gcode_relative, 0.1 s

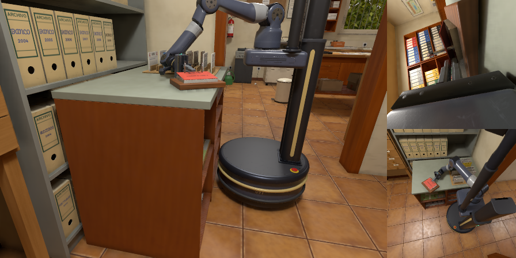R 364 454 832, -76 64 -11, 8 -9 -99, 6. Base. Camera 74 1410 968, 26 -89 -38, -96 -29 1

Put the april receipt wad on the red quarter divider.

G91 G1 X3.1 Y-2.6 Z0.5 A0.0 B0.0 C0.0 S8.0
